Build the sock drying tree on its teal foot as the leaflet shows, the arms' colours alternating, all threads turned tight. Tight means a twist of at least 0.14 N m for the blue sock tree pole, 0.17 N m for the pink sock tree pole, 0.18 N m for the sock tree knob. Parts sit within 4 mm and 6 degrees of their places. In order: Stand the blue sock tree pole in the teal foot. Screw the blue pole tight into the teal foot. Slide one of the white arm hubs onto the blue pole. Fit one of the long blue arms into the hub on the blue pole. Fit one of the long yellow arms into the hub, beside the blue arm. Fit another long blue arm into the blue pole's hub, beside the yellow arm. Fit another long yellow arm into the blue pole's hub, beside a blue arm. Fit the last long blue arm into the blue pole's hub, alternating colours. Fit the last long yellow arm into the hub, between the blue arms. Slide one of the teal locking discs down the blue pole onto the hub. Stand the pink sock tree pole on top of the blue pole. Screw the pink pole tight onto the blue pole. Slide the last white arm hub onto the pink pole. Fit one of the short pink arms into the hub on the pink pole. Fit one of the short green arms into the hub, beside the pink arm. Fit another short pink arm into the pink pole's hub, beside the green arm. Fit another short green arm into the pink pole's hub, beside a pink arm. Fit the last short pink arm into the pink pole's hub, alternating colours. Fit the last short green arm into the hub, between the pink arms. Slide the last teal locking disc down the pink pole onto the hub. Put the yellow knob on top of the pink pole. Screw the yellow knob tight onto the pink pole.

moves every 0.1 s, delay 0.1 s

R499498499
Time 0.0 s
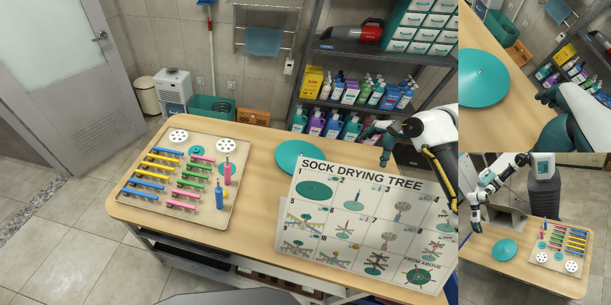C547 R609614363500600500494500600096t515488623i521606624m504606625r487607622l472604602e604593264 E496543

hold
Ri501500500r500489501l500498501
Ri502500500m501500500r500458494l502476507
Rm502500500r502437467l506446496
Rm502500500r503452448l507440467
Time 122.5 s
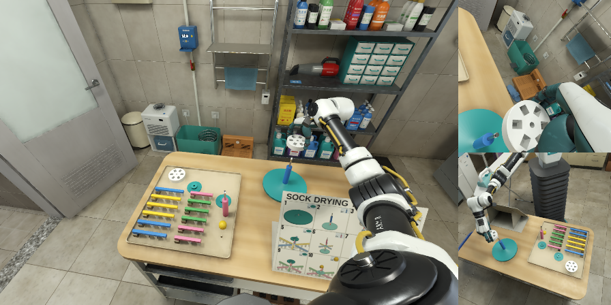C542 R566629416500600500456499590077t515501625i524593626m506593625r490542556l478541551e572591317 E470542

hold
hold
hold
hold
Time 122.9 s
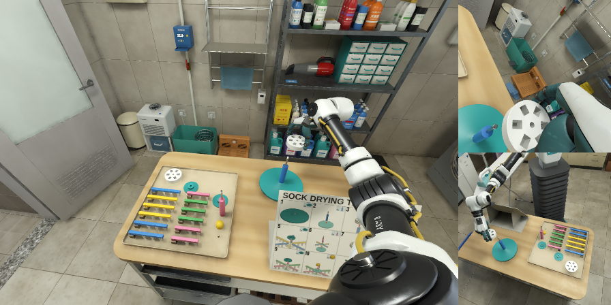C542 R567629416500600500456500590077t515501625i524593626m506593625r490542556l478541551e576591315 E470542

hold
hold
hold
hold
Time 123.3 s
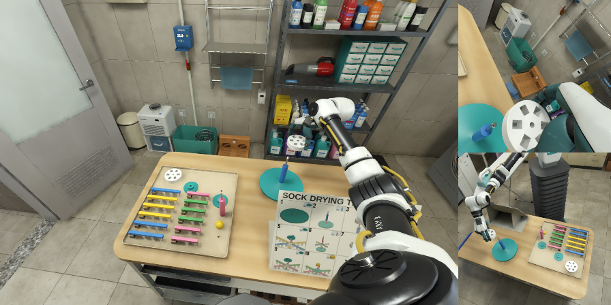C542 R567630416500600500456500590077t515501625i524593626m506593625r490542556l478541551e575591315 E470542

hold
hold
hold
R486504488
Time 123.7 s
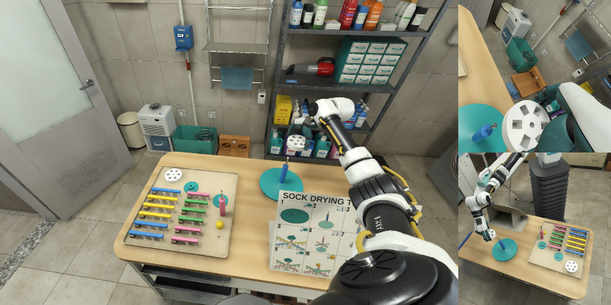C542 R567630416500600500456500590077t515501625i524593626m506593625r490542556l478541551e576591315 E470542

R474512479
R474521479500499500500
R486522488
R495516495
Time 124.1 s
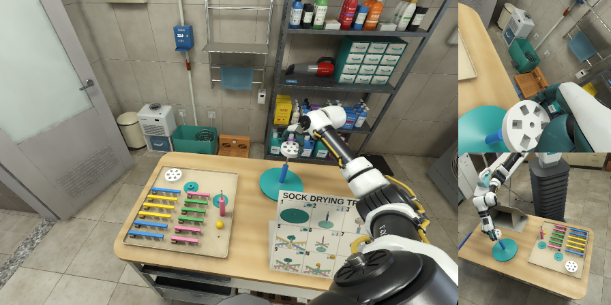C542 R559636410500600500456500590077t515501625i524593626m506593625r490542556l478541551e579595310 E470542

hold
hold
R499498499
hold
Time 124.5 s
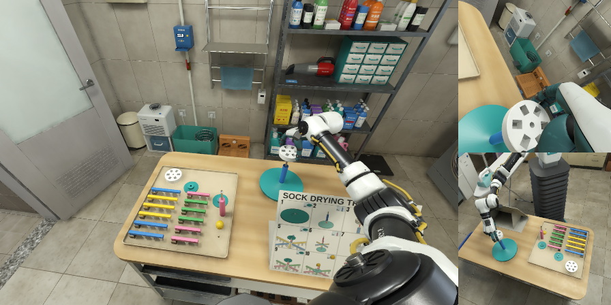C542 R559639410500600500455500590077t515501625i524593626m506593625r490542556l478541551e578596309 E470542

hold
R499502498
R500506499
R500509499
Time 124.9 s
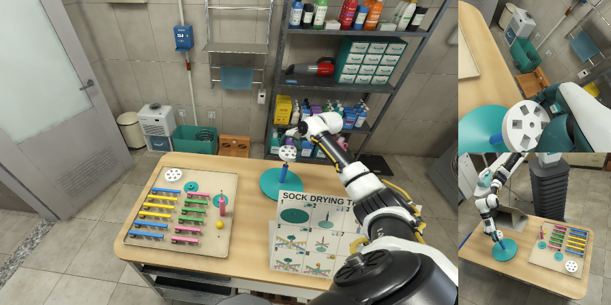C542 R559640410500600500455500590077t515501625i524593626m506593625r490542556l478541551e578596309 E470542

R499508499
R499505498
hold
hold
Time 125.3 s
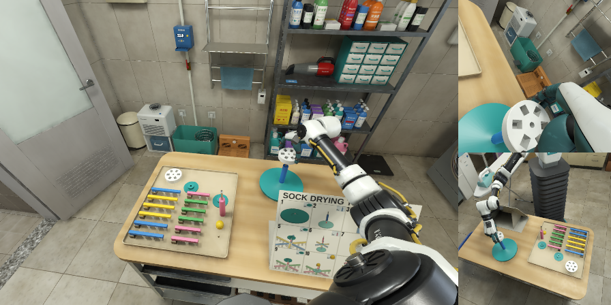C542 R559643410500600500455500590077t515501625i524593626m506593625r490542556l478541551e577598309 E470542

hold
R499507499
R499516499
R499525498
R499526499
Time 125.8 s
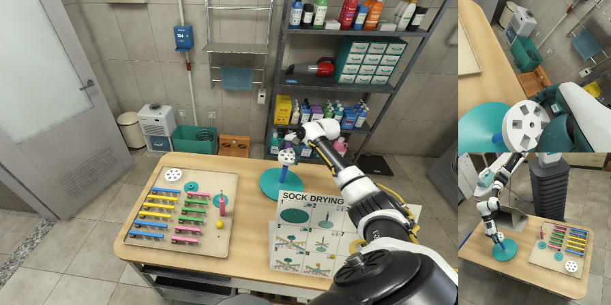C542 R559647410500600500455500590077t516501625i524593626m506593625r490542556l478541551e574600309 E470542

R499520499
R499511499
R499503499
R499500498
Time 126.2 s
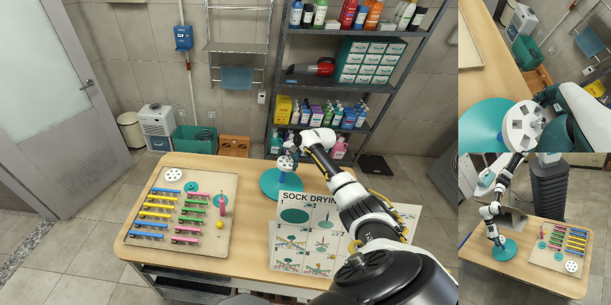C542 R559655410500600500455500590077t516501625i524593626m506593625r490542556l478541551e572602309 E470542

hold
Ri498489501m501488500r500501500
hold
Rt501511501i499494501m500494500
Rt500501500i501500500m499500500r500499500
Rt500498500i500502500m500502500
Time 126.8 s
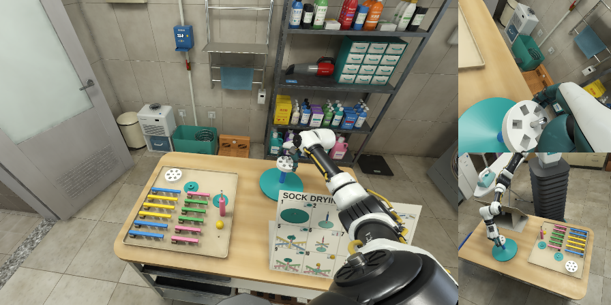C542 R559655410500600500455500590078t516500625i523593626m506593626r490543556l478541551e572603309 E470542

Rt500496500i500504500m500504500
Rt500494500m500508499r500499502l500499501
Ri500505500m500507500l501498505
Rm500504500r500499506l501498505
Rr500499504l501498504
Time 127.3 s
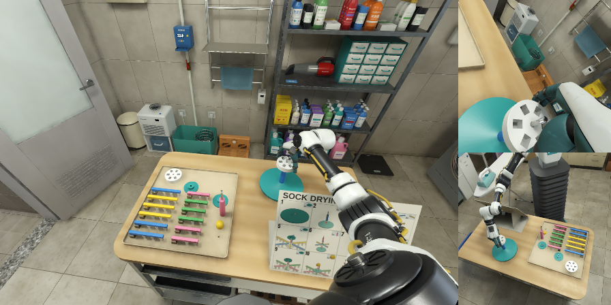C542 R559655410500600500456500590092t515493625i524599626m506601625r490541558l478540553e572603309 E470542

R499491499m500499500l500500504
R499479499r500500502
R500468499r500500502l501500502
R500463499r500500502l501500501
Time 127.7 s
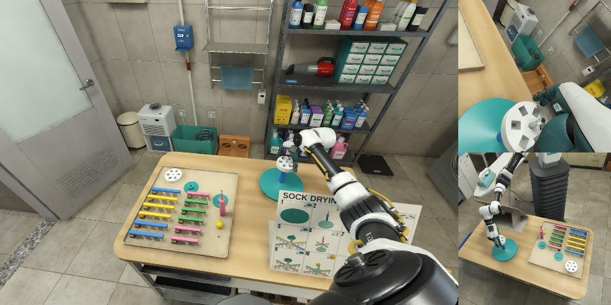C542 R559652410500600500456500590094t515493625i524601626m506601625r490540562l478539558e573602309 E470542

R500470498r500500502
R499482498r500500502l500500501
R499494498r500500502
hold
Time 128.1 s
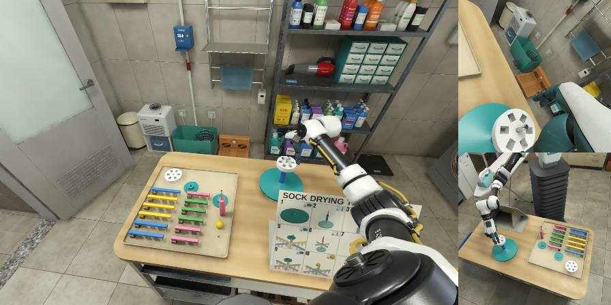C542 R559642410500600500456500590093t515493625i524601626m506601625r490540565l479539559e577597309 E470542

hold
hold
R499490499t500505500i500497500m500494500
R498482498500501500500t500511500i500491500m500488500
R489478494500507500500t499510499i500491499m501488500
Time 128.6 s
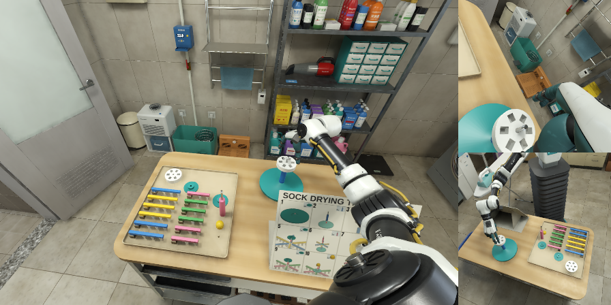C542 R559640410500600500456500590086t516496625i524598626m506597625r490540566l479539560e578596309 E470542

R479482488500514500500t499509499i500491499m501488500
R471490484500519500500t500511500i500490500m500488500
R469496483500521500500t500513500i500488500m500488500
R468500483499521500500t500512500i500488500m500488500
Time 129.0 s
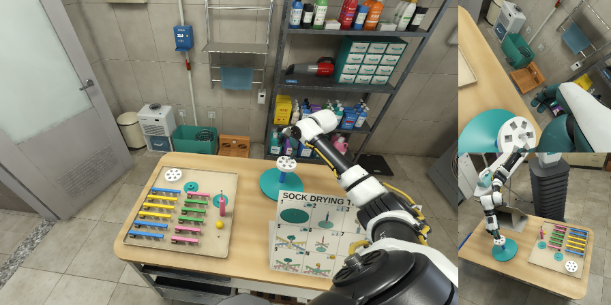C542 R553635407500600500469500595062t515508624i524587625m507583625r490540566l479539560e579598306 E470542

R469501484500521500500t500510500i500488500m500488500
R469501484500521500500t500509500i500488500m500489500
R469500483500521500500t500509500i500492500m500495500
R468500483500521500500t500503500i500494500m500497500
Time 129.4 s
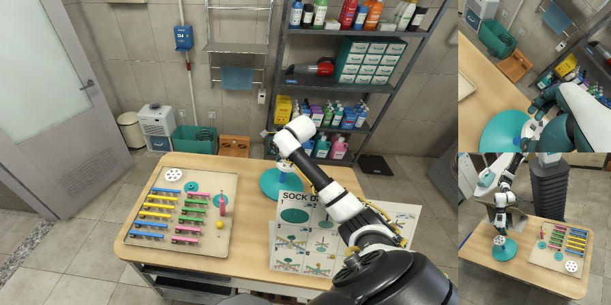C542 R541636401500600500498500600032t515522624i524570626m506567626r490540566l479539560e569609303 E470542

R468501483500521500500t500504500
R468501484499520499500t500502499i500498499m500497499
R469501484499520499500t501508498i500496498m500496498r500500498l500501498
R469501484499520499500t500501500i501500500m500501500r500501500l501500500
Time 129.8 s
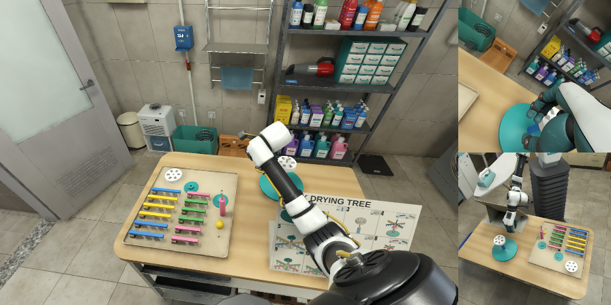C542 R529636395499600500526500597021t515528624i524564625m506564625r490540566l479539560e550620302 E470542

R470501483500520500500i500501501m500502501r500500501
R474500486500517500500r500500501l500500501
R481500489500513499500
R490499494500507499500
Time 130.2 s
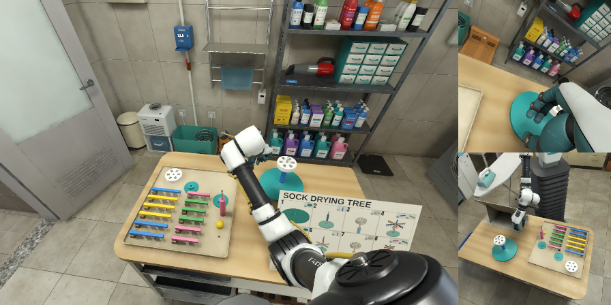C542 R518637389499600500550500587020t515529624i524564625m506564625r490540566l479539560e530624299 E470542

hold
hold
hold
R499498499
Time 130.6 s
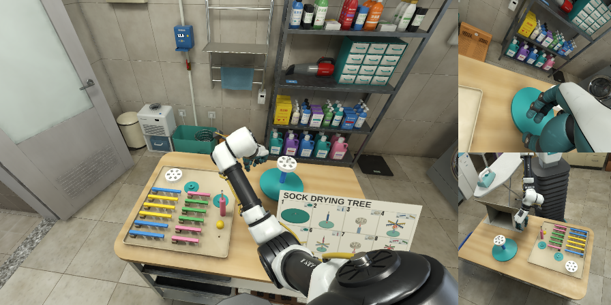C542 R516637388500600500555500583020t515529624i524564625m506565625r490540566l478539560e526625299 E470542

B500503503
B500512512
R498498498500500500500 B500524525
B499536537
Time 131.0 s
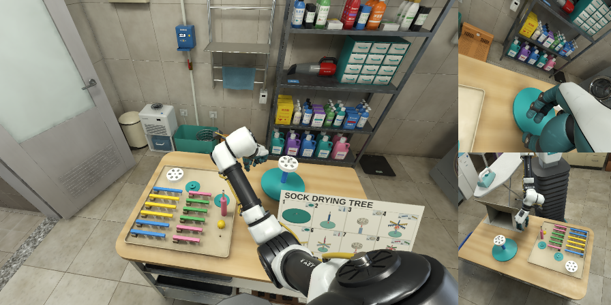C542 R515638388499600500555500584020t515529624i524564625m506565625r490540566l478539560e520624297 E470542

B498547547
B498556556
B497560562
B497561563
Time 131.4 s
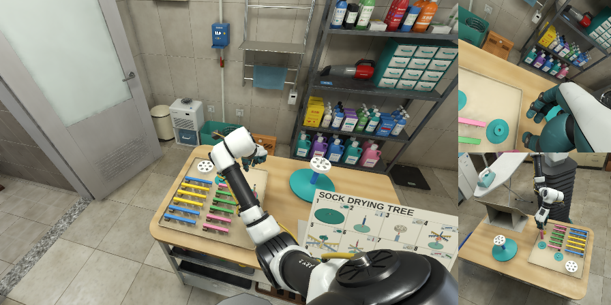C542 R514637387500600500555500584020t515529624i524564625m506565625r490540566l478539560e519625297 E470542

B497559561
B497555557
B498548549
B499540540
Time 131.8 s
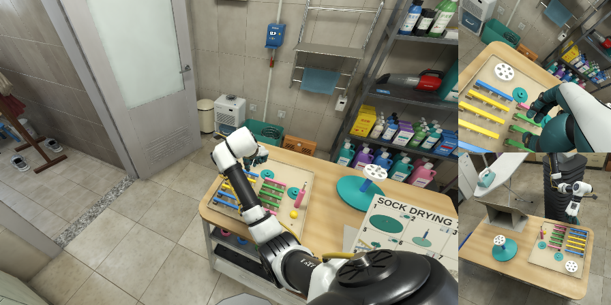C542 R516637388500600500555500584020t515529624i524564625m506565625r490540566l478539560e527625299 E470542

B499528528
B499514515
hold
hold
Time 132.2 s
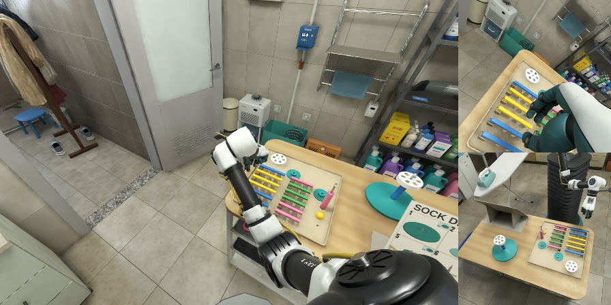C541 R517637389500600500555500584020t515529624i524564625m506565625r490540566l478539560e528625300 E470542

hold
hold
hold
hold
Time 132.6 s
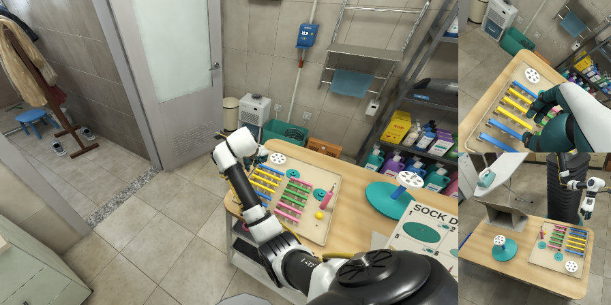C542 R515638388500600500555500584020t515529624i524564625m506565625r490540566l478539560e525624299 E470542

hold
hold
R501500499
R500509498
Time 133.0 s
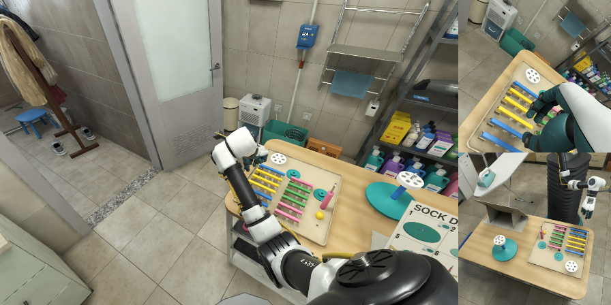C542 R516637388500600500555500584020t515529624i524564625m506565625r490540566l478539560e526625299 E470542

R499520498
R500536497500499500500
R501547497
R501553497
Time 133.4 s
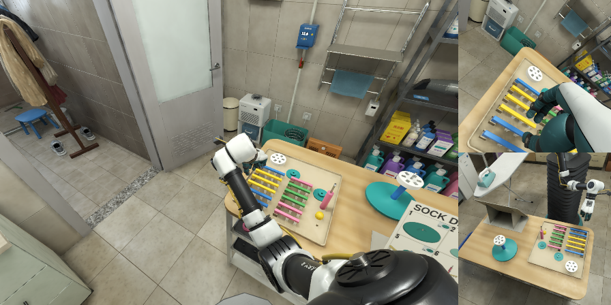C542 R516645388500600500555500584020t515529624i524564625m506565625r490540566l478539560e526626296 E470542

R501553497
R501551497500499500500
R501544498
R500532499
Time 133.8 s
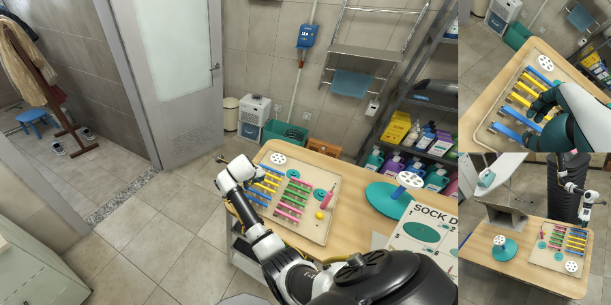C542 R516666387500600499554501584020t515529624i524564625m506565625r490540566l478539560e528629290 E470542

R500521499501500500500
R499510499
hold
hold
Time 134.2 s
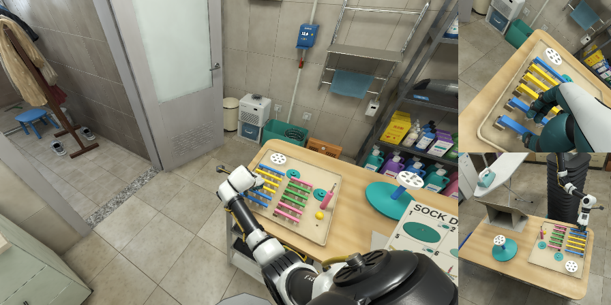C542 R516676387500600500553500585020t515529624i524564625m506565625r490540566l478539560e527629289 E470542

hold
R499509499
R499519499
R498522498
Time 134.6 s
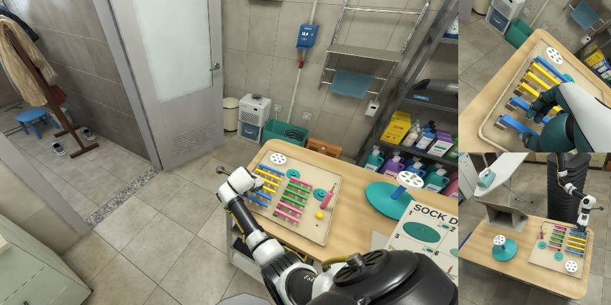C542 R516680387500600500554500584020t515529624i524564625m506565625r490540566l478539560e527630289 E470542

R499516499
R499508499
hold
hold
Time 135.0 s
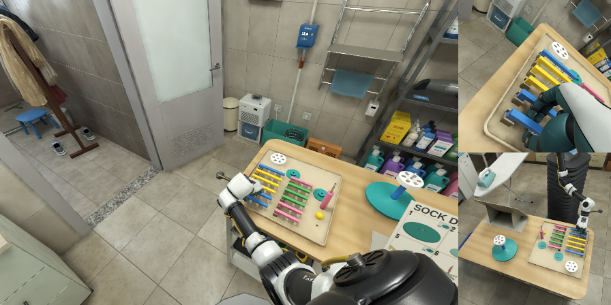C542 R516685387500600500554500584020t515529624i524564625m506565625r490540566l478539560e526629289 E470542

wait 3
R500498500
hold
R500498500
hold
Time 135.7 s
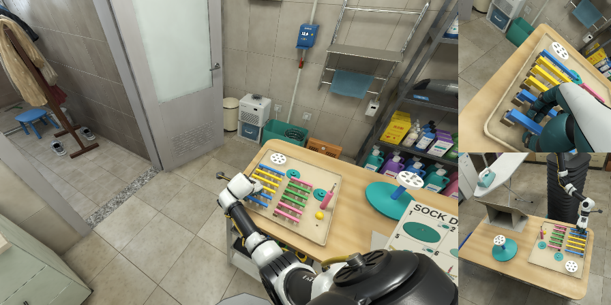C542 R516685387500600500554500584020t515529624i524564625m506565625r490540566l478539560e526629289 E470542

hold
Rt500505500i500495500m500495500
hold
Rt500505500i500494500m500494500
